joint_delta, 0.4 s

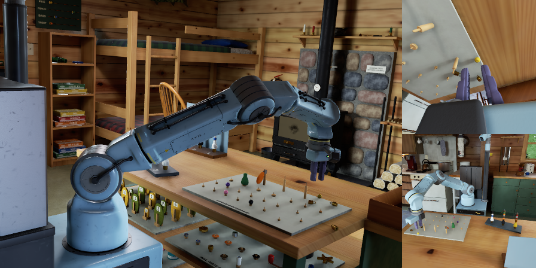R joints 36 59 44 58 -65 90 -99, 690 -199 75, -1 0 -100, 96 -27 -1, 21. Torso joints 464. Base. Camera -426 -871 432, 67 72 -19, 74 -67 6

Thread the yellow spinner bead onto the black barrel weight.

R510530514495477482510500 B500500500
